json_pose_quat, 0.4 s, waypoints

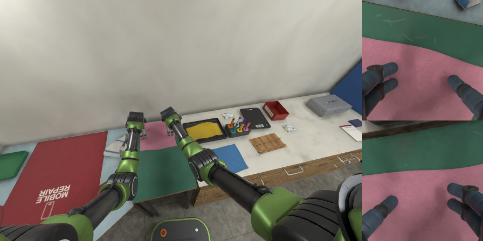R 709 35 895, -1 0 -100, -100 -8 1, 66, tips 0 -42 145, 12 41 146, -12 41 147. L 692 222 895, -1 0 -100, 97 24 -1, 66, tips 0 42 146, 12 -41 147, -12 -40 147. Base. Camera 114 -4 1681, 65 -4 -76, -7 -100 0
{"right": {"position": [0.709, 0.035, 0.895], "rotation": [0.006, 0.735, -0.678, -0.003], "gripper": 0.066, "thumb": [0.000, -0.042, 0.145], "index": [0.012, 0.041, 0.146], "middle": [-0.012, 0.041, 0.147]}, "left": {"position": [0.692, 0.222, 0.895], "rotation": [0.004, -0.618, -0.786, 0.006], "gripper": 0.066, "thumb": [0.000, 0.042, 0.146], "index": [0.012, -0.041, 0.147], "middle": [-0.012, -0.040, 0.147]}, "base": [0.000, 0.000, 0.000]}

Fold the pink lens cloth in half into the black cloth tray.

{"right": {"position": [0.708, 0.034, 0.868], "rotation": [0.004, 0.735, -0.678, -0.002]}, "left": {"position": [0.692, 0.222, 0.868], "rotation": [0.002, -0.618, -0.786, 0.004], "thumb": [0.000, 0.043, 0.146], "middle": [-0.012, -0.041, 0.147]}}
